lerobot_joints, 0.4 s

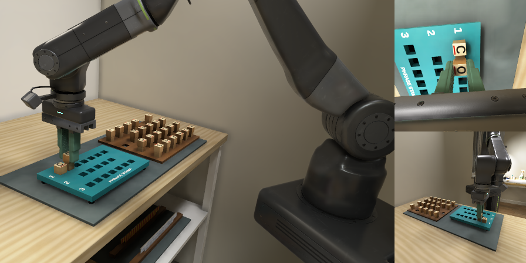R joints -57 56 68 0 56 114, 440 468 67, 0 -1 -100, 84 55 -1, 19. Torso joints 470. Base. Camera -258 613 403, 77 -54 -34, -53 -84 13
{"j1.pos": -57.1, "j2.pos": 55.8, "j3.pos": 68.1, "j4.pos": 0.0, "j5.pos": 56.4, "j6.pos": 113.7, "grip.pos": 17, "t1.pos": 470.3, "forward.pos": 0.0, "left.pos": 0.0, "turn_left.pos": 0.0}

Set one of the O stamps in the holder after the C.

{"j1.pos": -57.0, "j2.pos": 57.7, "j3.pos": 68.2, "j4.pos": 0.0, "j5.pos": 54.3, "j6.pos": 113.7, "grip.pos": 0, "t1.pos": 470.1, "forward.pos": 0.0, "left.pos": 0.0, "turn_left.pos": 0.0}
